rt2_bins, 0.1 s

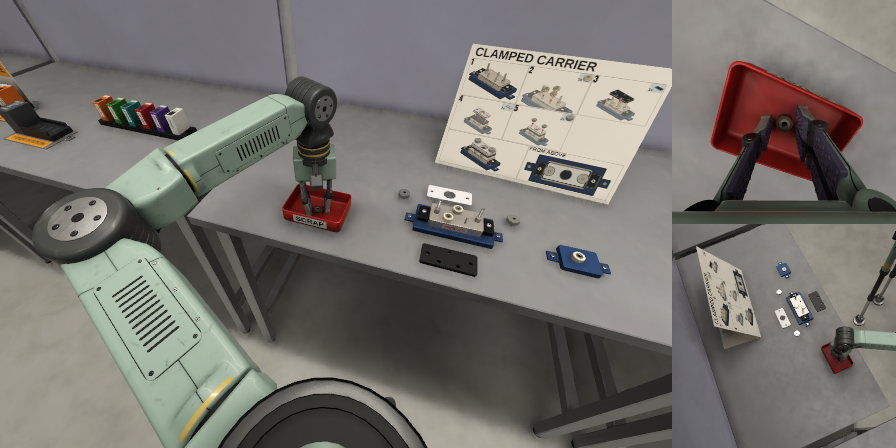R 734 -18 23, 0 0 -100, 1 100 0, 30. Camera 235 -8 497, 68 -7 -73, -11 -99 0

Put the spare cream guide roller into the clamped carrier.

0 128 128 133 128 128 128 192
